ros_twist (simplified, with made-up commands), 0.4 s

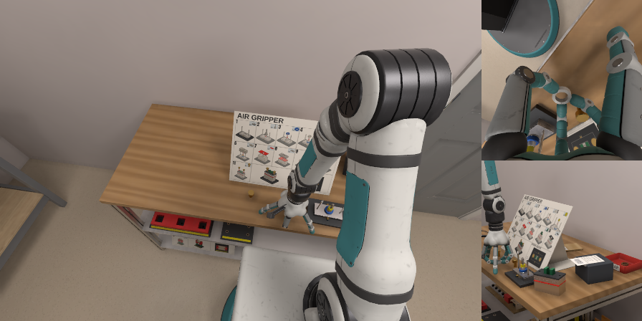R 371 74 28, 0 0 -100, 97 -22 0, 26, tips 0 -21 132, 98 -32 140, 13 17 132, -12 17 132, -98 -32 140. Base. Camera 13 199 867, 56 9 -82, 16 -99 0

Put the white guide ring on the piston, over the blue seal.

twist: {linear: {x: 0.002, y: -0.006, z: 0.016}, angular: {x: 0.00, y: 0.00, z: 0.00}}
gripper: {position: 0.011}
thumb: {thumb_x: 0.000, thumb_y: 0.000, thumb_z: 0.000}
index: {index_x: -0.012, index_y: 0.005, index_z: 0.006}
middle: {middle_x: 0.000, middle_y: 0.000, middle_z: 0.000}
ring: {ring_x: 0.000, ring_y: 0.000, ring_z: 0.000}
little: {little_x: 0.012, little_y: 0.005, little_z: 0.006}
cmd_vel: {linear: {x: 0.000, y: 0.000}, angular: {z: 0.000}}
